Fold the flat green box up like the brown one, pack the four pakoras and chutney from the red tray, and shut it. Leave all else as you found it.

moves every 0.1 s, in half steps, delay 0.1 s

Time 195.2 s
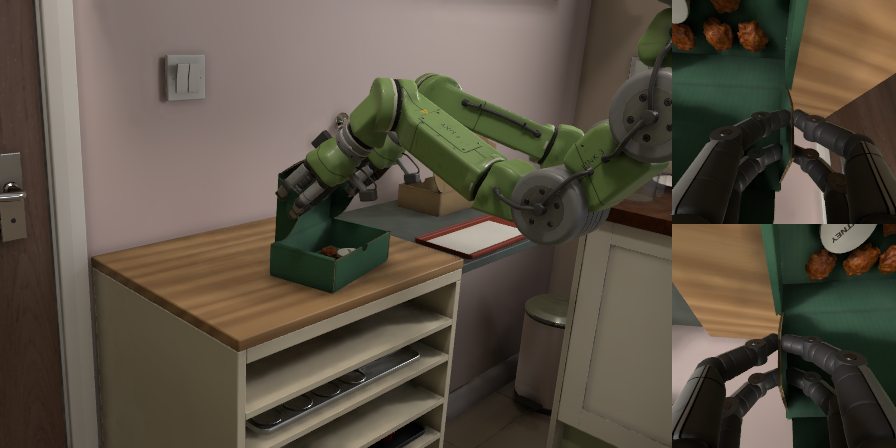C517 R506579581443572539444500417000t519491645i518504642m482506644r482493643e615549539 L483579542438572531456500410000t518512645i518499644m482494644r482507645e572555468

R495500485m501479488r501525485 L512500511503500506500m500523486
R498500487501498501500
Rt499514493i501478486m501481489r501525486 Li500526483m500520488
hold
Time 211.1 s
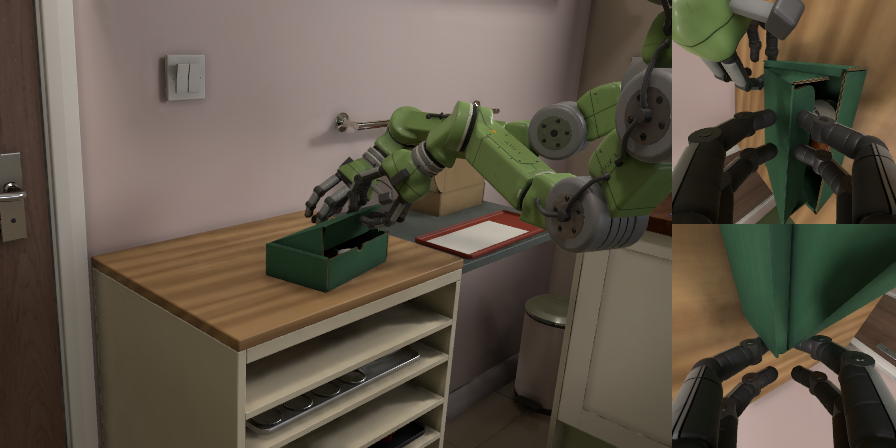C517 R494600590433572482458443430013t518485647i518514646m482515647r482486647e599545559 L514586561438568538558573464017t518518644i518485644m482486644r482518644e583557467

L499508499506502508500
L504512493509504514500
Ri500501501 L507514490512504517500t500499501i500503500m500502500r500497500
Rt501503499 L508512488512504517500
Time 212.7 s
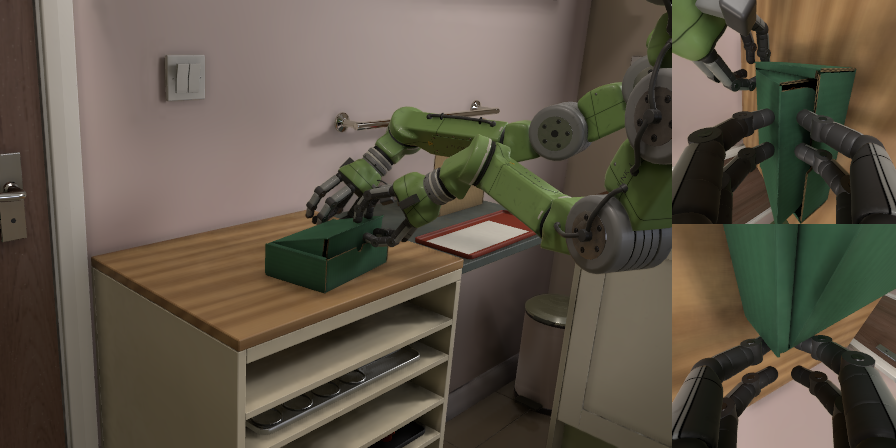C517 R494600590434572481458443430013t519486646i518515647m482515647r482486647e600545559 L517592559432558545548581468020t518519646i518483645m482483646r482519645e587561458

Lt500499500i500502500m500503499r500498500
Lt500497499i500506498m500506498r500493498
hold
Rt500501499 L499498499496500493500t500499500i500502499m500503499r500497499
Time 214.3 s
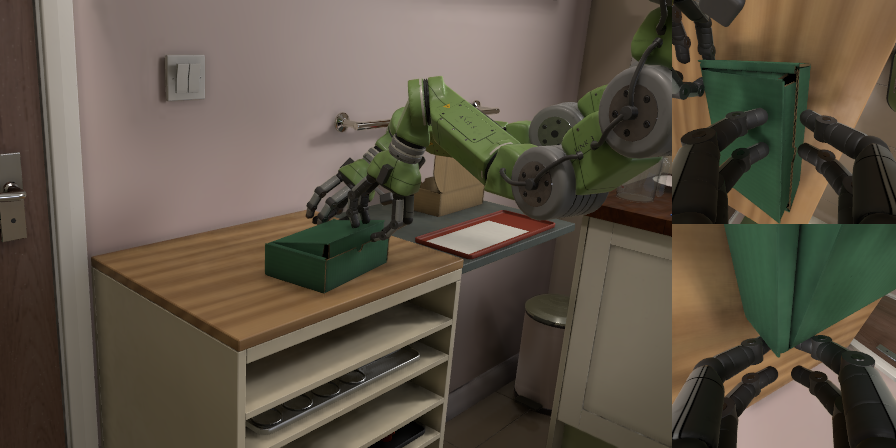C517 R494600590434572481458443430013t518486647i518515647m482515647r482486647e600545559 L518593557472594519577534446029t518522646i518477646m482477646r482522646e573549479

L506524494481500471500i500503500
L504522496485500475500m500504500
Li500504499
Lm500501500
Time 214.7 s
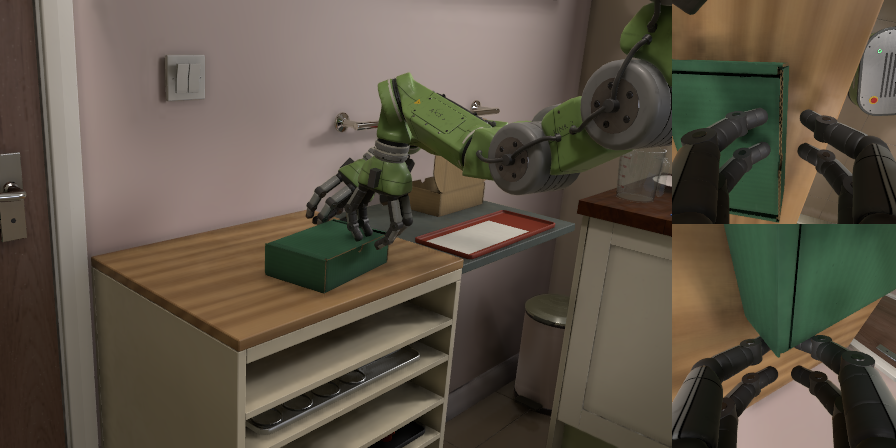C517 R494600590434572481458443430013t518485646i518515647m482515647r482486647e600545559 L519597556490599507582512443029t518522646i518477646m482480646r482522646e567543486

L504502496
Li500501500
R502492504 L503492497i500499500
R503476517 L501472499
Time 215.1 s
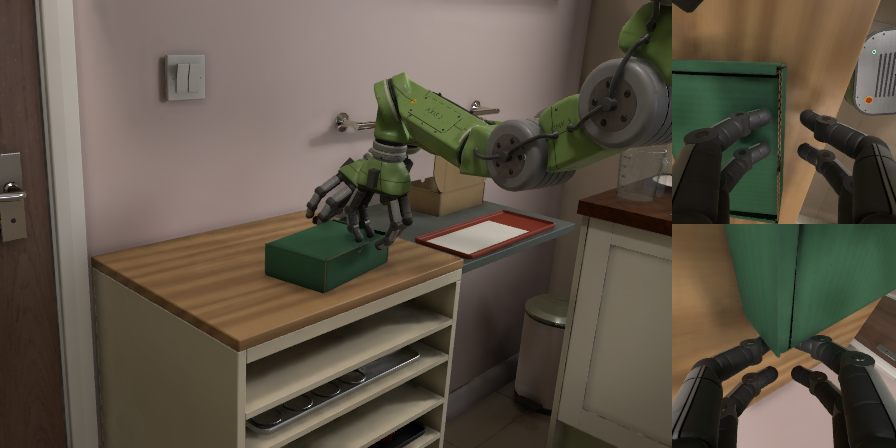C517 R494600590434572481458443430013t518485646i518514647m482515647r482486647e600545559 L520597556491599506582511443025t518522646i518481645m482479646r482522646e566543487

R508462524t500495500i500504500m500505500r500495500 L500458494t500504501i500493501m500494500r500504501
R510458521i500505500 L501458487t500505501i500493501m500493501r500505501
R516462518t500495500i500506500m500505500r500495500 L501462473t500506501i500493501m500492501r500506501
R517460514t500494500i500507500m500506500r500493500 L500464459t500506500i500493500m500493500r500507500
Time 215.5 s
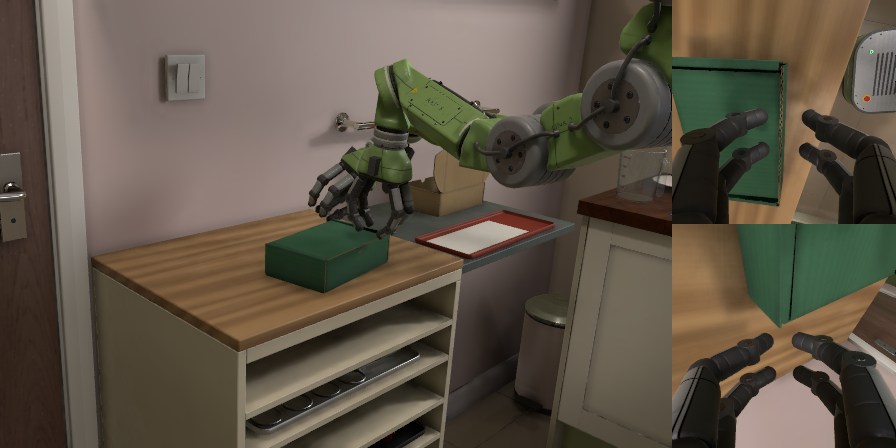C517 R496593595434572481458443430020t518481646i518517646m482518647r482482647e600543561 L520589554491599507582511443035t518526646i518475646m482475646r482525646e567541485

R520462511t500496500r500495500 L501466443i500495500m500495500r500505500
R523462508t500492500i500509500m500508500r500492500 L501470429t500506500i500493500m500493500r500507500e509512462
R526462505t500496500i500504500m500504500r500496500 L501474415t500504500i500496500m500495500r500504500e512518456
R530462501t500492500i500508500m500508500r500492500 L500478404t500507500i500493500m500493500r500507500
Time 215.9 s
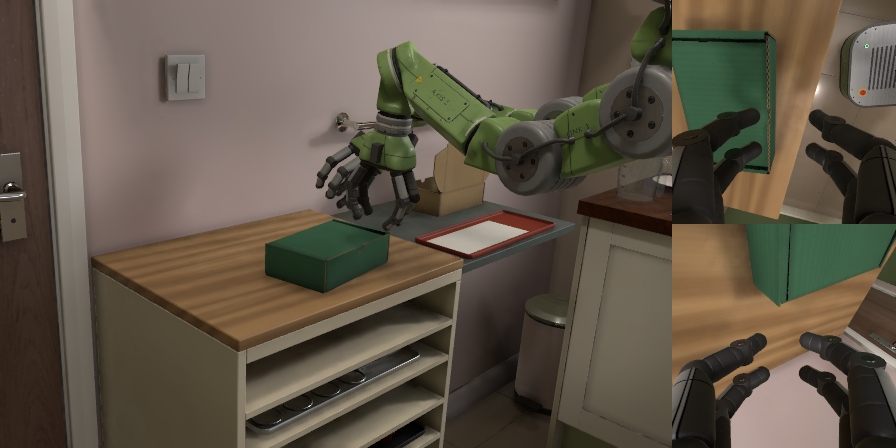C517 R500586597434572481458443430032t518476646i518524646m482524647r482476647e603542561 L520583543491599507582511443046t518531646i518469646m482469647r482531646e569543479

R524470498t500494500i500507500m500507500r500493500 L501484421
R513486498 L502494460m500496500
hold
L499500501
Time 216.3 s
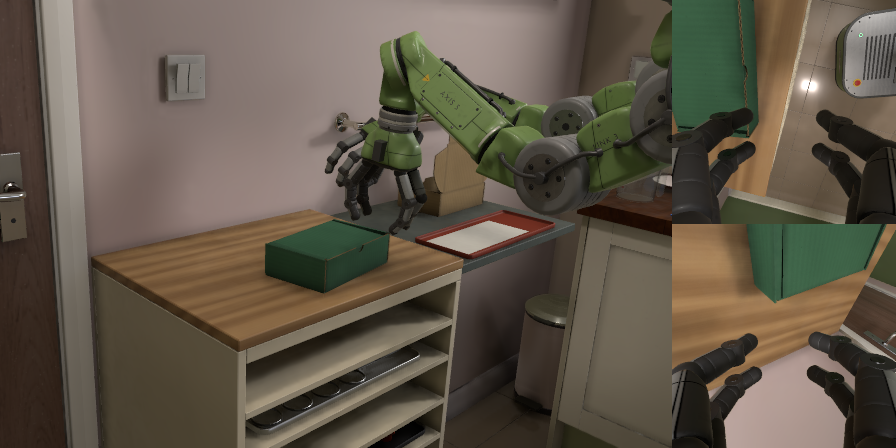C517 R505580597434572481458443430048t518468647i518532647m482531647r482468647e605542560 L520580528491599507582511443058t518538646i518463646m482463647r482537646e572545469

hold
hold
hold
R503496494
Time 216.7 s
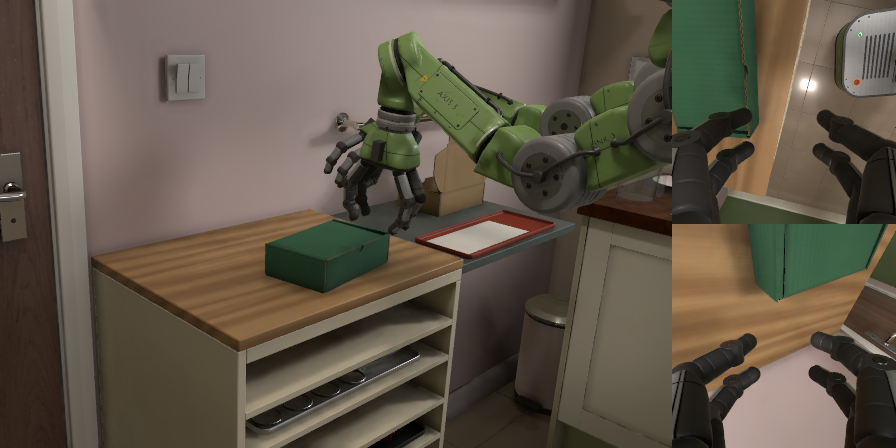C517 R504581598434572481458443430049t518467647i518533647m482533647r482467647e605542560 L519580529491599506582511443059t518538646i518462646m482462647r482538646e572545470

hold
hold
hold
hold
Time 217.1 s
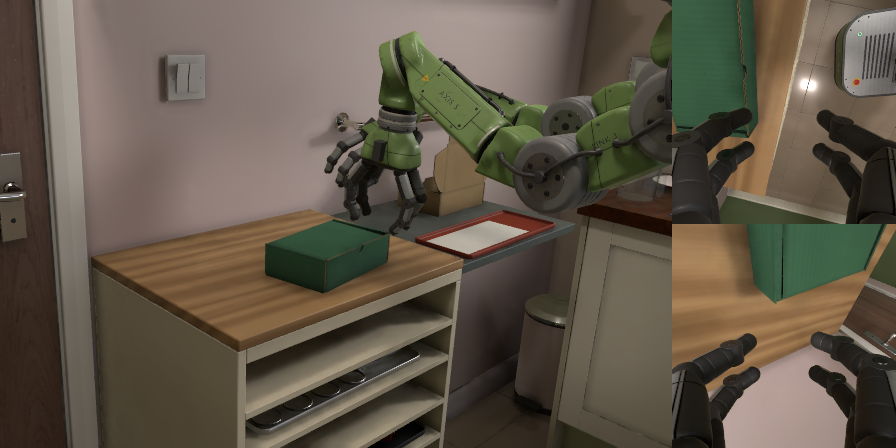C517 R504580598434572481458443430049t518467647i518533647m482533647r482467647e605542560 L519580529491599506582511443059t518538646i518462646m482462647r482538646e572545470

R501498499
hold
hold
hold
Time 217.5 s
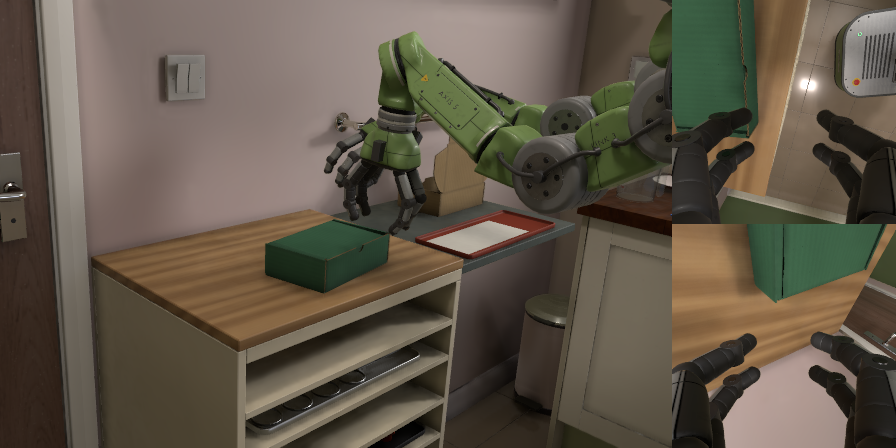C517 R504580598434572481458443430049t518467647i518533647m482533647r482467647e605542560 L519580529491599506582511443059t518538646i518462646m482462647r482538646e572545470

hold
hold
hold
hold
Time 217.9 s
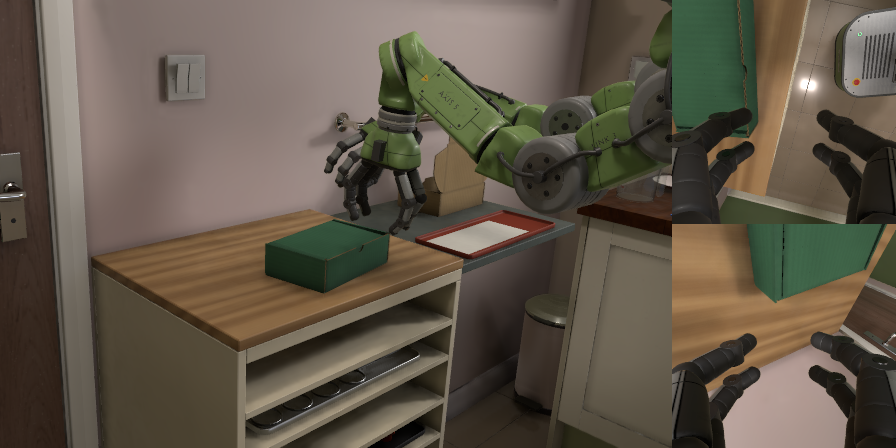C517 R504580598434572481458443430049t518467647i518533647m482533647r482467647e605542560 L519580529491599506582511443059t518538646i518462646m482462647r482538646e572545470

done
